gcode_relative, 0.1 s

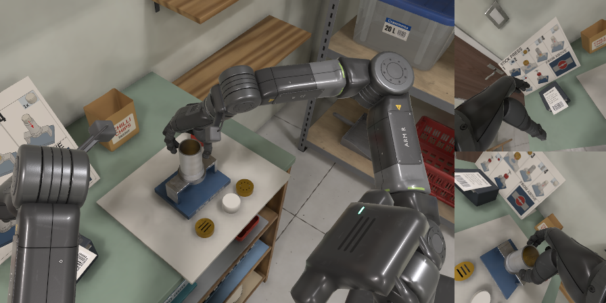R 558 -242 157, 0 -1 -100, 98 20 0, 57, tips 15 11 124, 24 83 125, 6 83 125, -10 40 66, -22 39 59. L 601 91 298, 0 0 -100, -100 0 0, 96, tips 15 12 123, 21 -106 124, 4 -106 125, -13 -107 122, -28 -104 102. Base. Camera 199 253 858, 31 -58 -76, -87 -49 2

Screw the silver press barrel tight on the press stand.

T1 G91 G1 X0.4 Y0.0 Z0.6 A-0.3 B0.1 C4.3 S57.2
